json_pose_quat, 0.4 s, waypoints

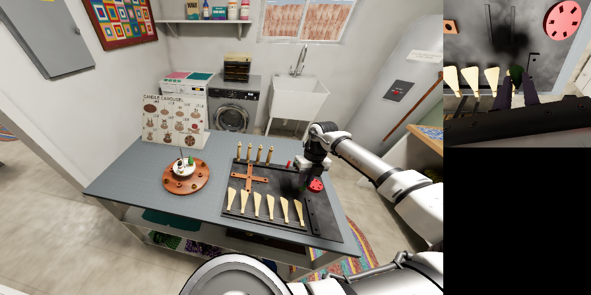R 667 -232 943, -19 -6 -98, 28 -96 1, 19. Base. Camera 252 18 1441, 73 16 -66, 21 -98 0
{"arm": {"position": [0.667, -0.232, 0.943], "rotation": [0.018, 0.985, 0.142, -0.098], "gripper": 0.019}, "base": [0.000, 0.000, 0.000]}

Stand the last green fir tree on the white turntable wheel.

{"arm": {"position": [0.689, -0.122, 0.957], "rotation": [0.017, 0.981, 0.165, -0.097], "gripper": 0.000}}
